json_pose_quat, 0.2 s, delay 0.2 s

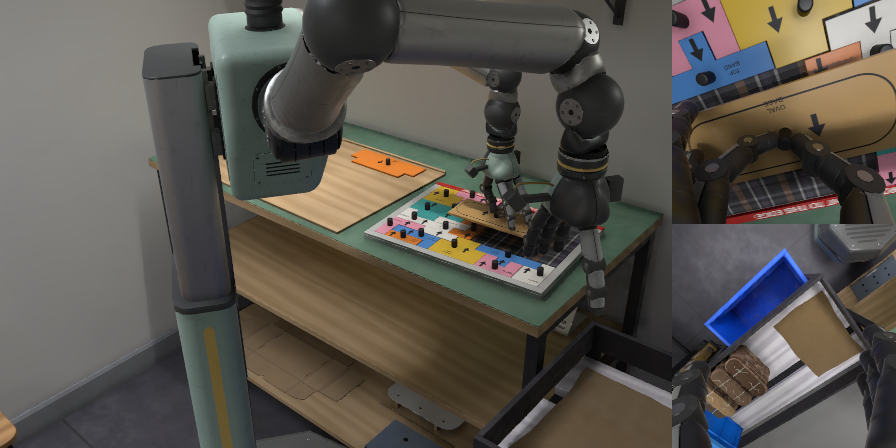R 383 -501 338, 0 0 -100, 0 100 0, 126, tips 0 -75 145, 23 74 147, 0 74 147, -23 74 147. L 561 135 87, 0 -4 -100, -28 96 -4, 7, tips 0 14 144, 23 -78 145, 0 -11 146, -23 -79 145. Base. Camera -60 -1249 873, 15 86 -48, 98 -20 -5
{"right": {"position": [0.383, -0.501, 0.338], "rotation": [0.001, 0.000, -1.000, -0.001], "gripper": 0.126, "thumb": [0.000, -0.075, 0.145], "index": [0.023, 0.074, 0.147], "middle": [0.000, 0.074, 0.147], "ring": [-0.023, 0.074, 0.147]}, "left": {"position": [0.561, 0.135, 0.087], "rotation": [0.004, 0.141, -0.990, 0.019], "gripper": 0.007, "thumb": [0.000, 0.014, 0.144], "index": [0.023, -0.078, 0.145], "middle": [0.000, -0.011, 0.146], "ring": [-0.023, -0.079, 0.145]}, "base": [0.000, 0.000, 0.000]}

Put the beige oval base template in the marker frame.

{"left": {"position": [0.593, 0.082, 0.087], "rotation": [-0.003, 0.144, -0.989, 0.024], "gripper": 0.000, "thumb": [0.000, -0.007, 0.133], "middle": [0.000, 0.021, 0.127], "ring": [-0.023, -0.078, 0.145]}}
